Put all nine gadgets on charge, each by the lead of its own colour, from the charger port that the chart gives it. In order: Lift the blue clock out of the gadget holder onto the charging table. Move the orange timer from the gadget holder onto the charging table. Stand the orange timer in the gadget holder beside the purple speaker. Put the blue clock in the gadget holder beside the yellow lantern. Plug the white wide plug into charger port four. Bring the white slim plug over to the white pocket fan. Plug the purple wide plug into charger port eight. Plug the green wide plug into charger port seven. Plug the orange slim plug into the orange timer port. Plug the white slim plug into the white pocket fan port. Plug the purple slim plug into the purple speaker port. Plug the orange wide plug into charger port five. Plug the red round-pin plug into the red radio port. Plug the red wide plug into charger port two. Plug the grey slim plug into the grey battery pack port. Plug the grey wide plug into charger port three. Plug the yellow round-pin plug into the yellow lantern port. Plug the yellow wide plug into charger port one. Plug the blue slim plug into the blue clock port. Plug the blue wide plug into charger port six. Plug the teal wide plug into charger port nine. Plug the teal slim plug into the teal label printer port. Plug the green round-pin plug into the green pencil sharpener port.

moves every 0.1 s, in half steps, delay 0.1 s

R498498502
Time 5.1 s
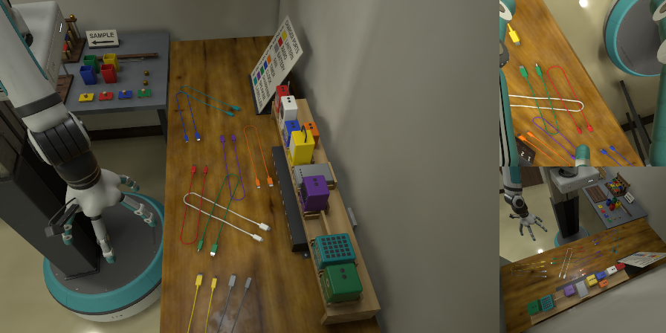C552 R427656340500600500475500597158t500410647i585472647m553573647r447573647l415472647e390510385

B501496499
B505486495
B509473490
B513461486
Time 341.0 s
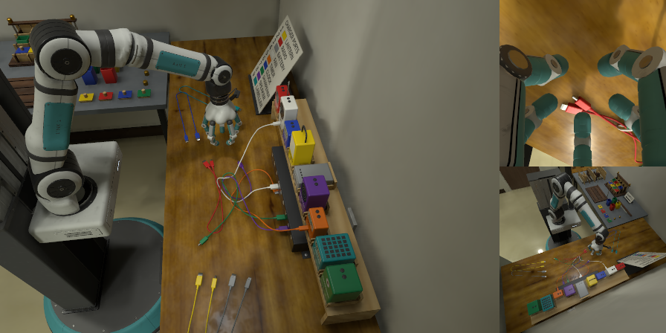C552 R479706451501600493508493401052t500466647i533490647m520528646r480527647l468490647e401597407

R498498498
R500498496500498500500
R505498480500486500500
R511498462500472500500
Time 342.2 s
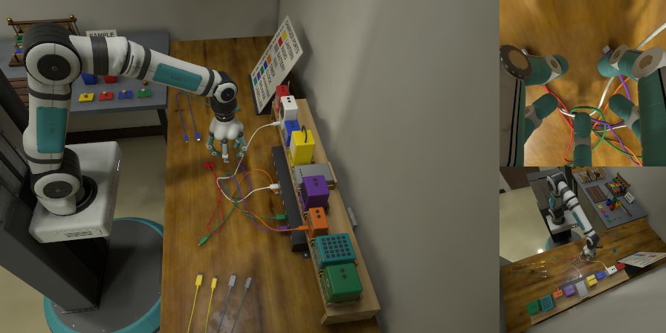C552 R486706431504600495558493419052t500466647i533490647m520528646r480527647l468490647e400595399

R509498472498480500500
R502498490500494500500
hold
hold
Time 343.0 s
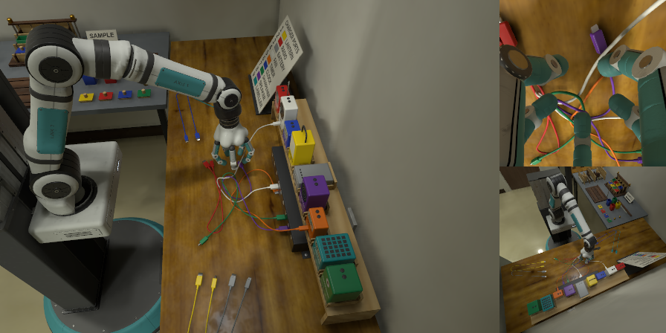C552 R491708427508599489561486422052t500466647i533490647m520528646r480527647l468490647e404597401

R530518501486520490500
R528516501488518490500
R516510500492512492500
hold
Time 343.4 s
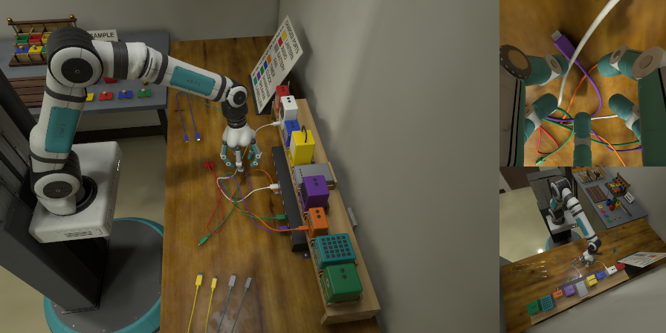C552 R498712427512597477547474416052t500466647i533490647m520528646r480527647l468490647e410600405

R498498498
hold
R498500498
R498508498
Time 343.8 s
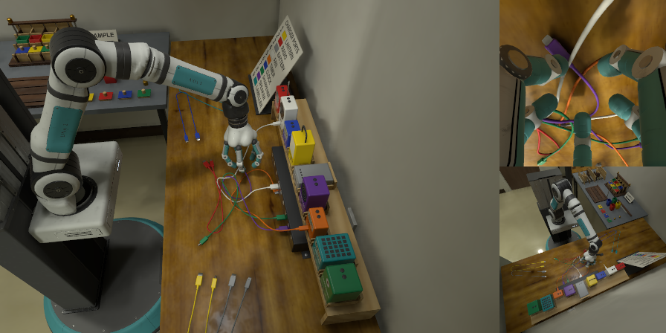C552 R498713427513596477547474416052t500466647i533490647m520528646r480527647l468490647e410600405

R498516496
R498516496
R498512498
R498510498
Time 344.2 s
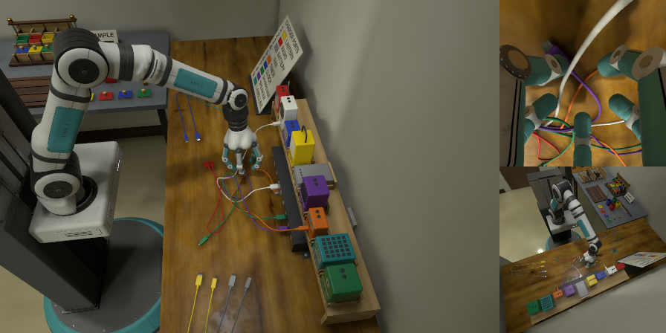C552 R498716427513596477547474416052t500466647i533490647m520528646r480527647l468490647e411601406

R498508498
R498506500t500499500
R496504504
R494504510t500497501
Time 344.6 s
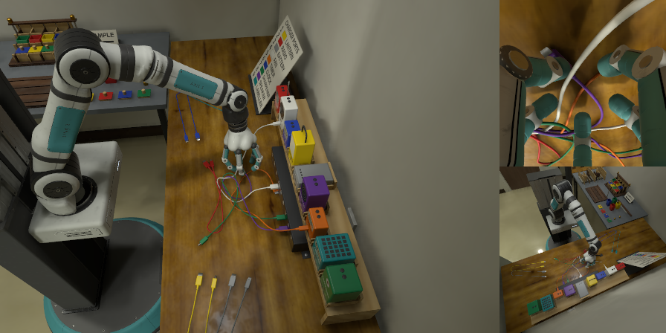C552 R498717428513597477547474416050t500469645i533490647m520528646r480527647l468490647e411601406

R490502514t500496501
R486500520t500494502
R485500524t500493502
R485502524
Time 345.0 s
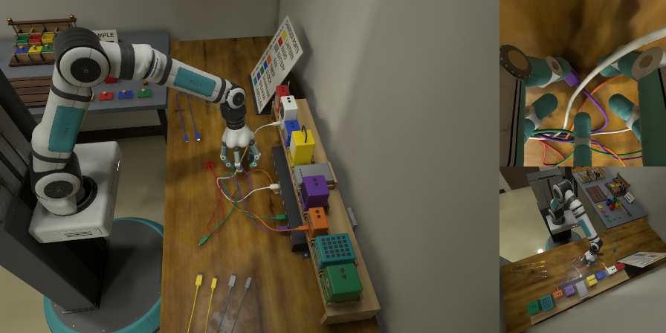C552 R495717432513596477547474416053t500465647i533490647m520528646r480527647l468490647e411602408

R487500522t500501500
R492498512
hold
hold
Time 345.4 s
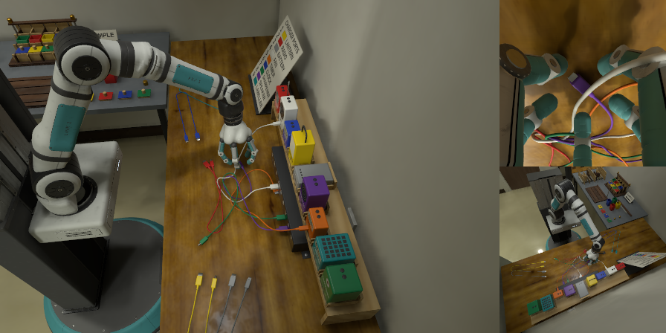C552 R494718435513596477547474416052t500466647i533490647m520528646r480527647l468490647e410602409

hold
R502484494
R504468490
R502456490
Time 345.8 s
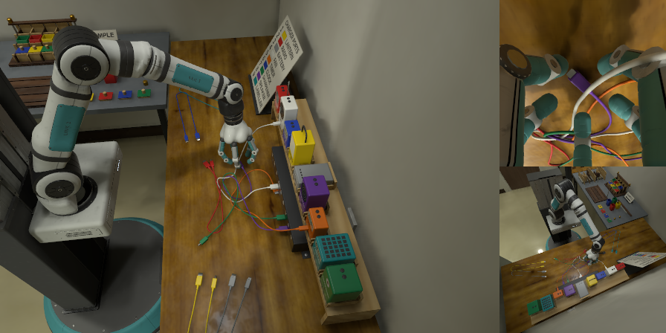C552 R494715434513596477547474416052t500466647i533490647m520528646r480527647l468490647e409601408

R500452494502500502500t500502500i498500500r501499500l502500500
R492456506508498504500t500501500i499500500l501500500
R482468520512498508500t500508497i489503496m494492497r507491496l511503496
R475486531516500510500t500501500i499500500m500499500r501499500l501500500
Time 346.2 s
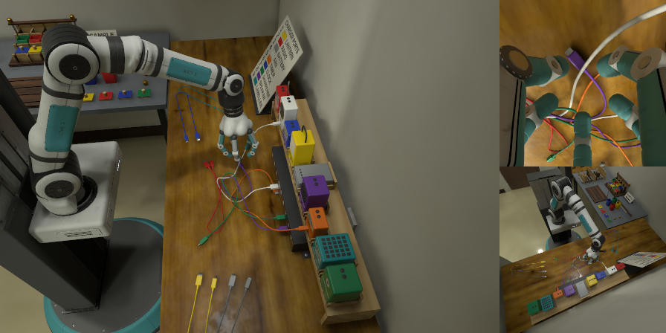C552 R492706437509598483549481415043t500470645i527491645m518524645r483523645l473491645e406598405

R475506539520500510500i500500501m500500501l500500501
R479526535522500511500t500506498i492503497m495493497r505493497l509503497
R483542528520500510500t500500501i501500501m500500501r499501501l498500501
R490548512514500508500t500499501
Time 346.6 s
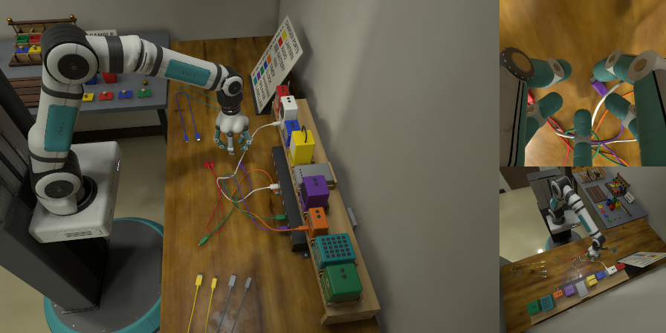C552 R488711444502600496550496413037t500473645i524492645m516521644r485520645l477492645e407599406

R496546498508500504500l494498502
R504538486
R511526476
R515514470
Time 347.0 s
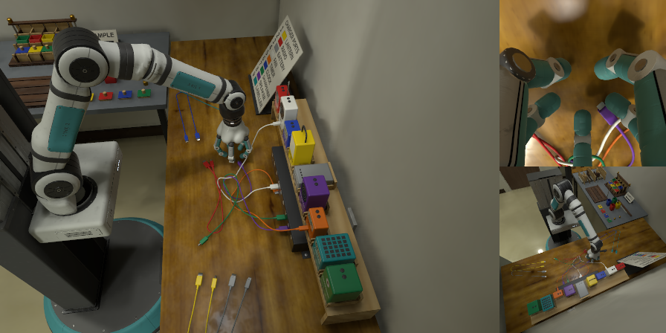C552 R489720442500600500550500413045t500470647i529491647m518525647r482525647l471491647e411601406

R515506468
R515502472
R511498478
R506498484
